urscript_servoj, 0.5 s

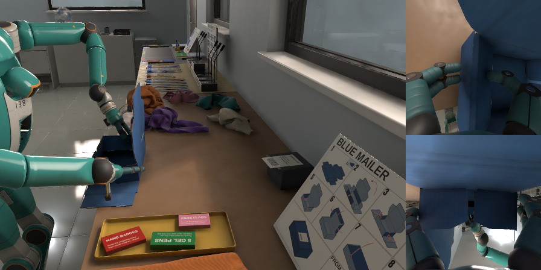R joints 42 55 -59 87 -50 46 -6, 418 -114 30, 0 86 -51, -100 -4 -7, 126, tips 0 -100 128, 12 85 139, -12 86 138. L joints 89 55 -116 114 15 -34 -139, 464 113 45, 49 -36 -79, -5 -92 38, 42, tips 0 31 129, 12 -27 130, -12 -29 130. Torso joints 482. Base. Camera 584 -1135 576, 13 92 -38, 99 -14 0
servoj([0.7287, 0.9584, -1.0272, 1.5151, -0.8704, 0.7967, -0.1109]) # right
rq_move(0) # right
set_thumb([0.000, -0.100, 0.128]) # right
set_index([0.012, 0.085, 0.139]) # right
set_middle([-0.012, 0.086, 0.138]) # right
servoj([1.5487, 0.9518, -2.0264, 1.9955, 0.2692, -0.5922, -2.4256]) # left
rq_move(171) # left
set_thumb([0.000, 0.031, 0.129]) # left
set_index([0.012, -0.027, 0.130]) # left
set_middle([-0.012, -0.029, 0.130]) # left
set_torso([0.482])
set_base([0.000, 0.000, 0.0000])

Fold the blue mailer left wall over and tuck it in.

servoj([0.7293, 0.9586, -1.0274, 1.5148, -0.8715, 0.7964, -0.1110]) # right
set_thumb([0.000, -0.097, 0.129]) # right
set_index([0.012, 0.096, 0.133]) # right
set_middle([-0.012, 0.097, 0.132]) # right
servoj([1.5567, 0.9381, -2.0358, 1.9955, 0.2829, -0.6190, -2.4337]) # left
rq_move(183) # left
set_thumb([0.000, 0.027, 0.129]) # left
set_index([0.012, -0.025, 0.130]) # left
set_middle([-0.012, -0.026, 0.130]) # left
set_base([0.000, 0.000, 0.0001])
